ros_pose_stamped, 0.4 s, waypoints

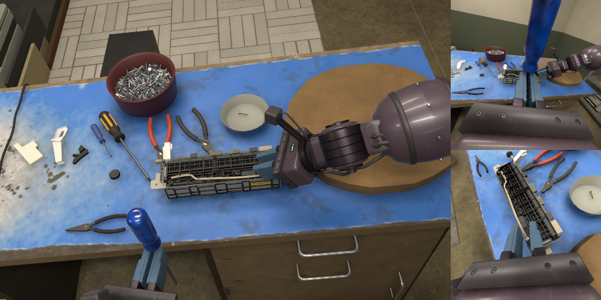R 659 -248 82, 72 35 -60, 45 -89 1, 16. L 609 37 234, 55 -84 -1, -84 -55 0, 4. Camera 329 103 801, 47 -37 -80, -73 -67 -11
right_pose: {position: {x: 0.6586, y: -0.2478, z: 0.0818}, orientation: {x: -0.869, y: -0.209, z: -0.436, w: 0.099}}
right_gripper: {position: 0.0163}
left_pose: {position: {x: 0.6085, y: 0.0373, z: 0.2342}, orientation: {x: 0.626, y: -0.338, z: 0.618, w: 0.334}}
left_gripper: {position: 0.0043}

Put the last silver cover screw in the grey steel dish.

right_pose: {position: {x: 0.6585, y: -0.2477, z: 0.0810}, orientation: {x: -0.872, y: -0.209, z: -0.431, w: 0.099}}
right_gripper: {position: 0.0113}
left_pose: {position: {x: 0.6093, y: 0.0372, z: 0.2348}, orientation: {x: 0.625, y: -0.338, z: 0.619, w: 0.334}}
left_gripper: {position: 0.0004}
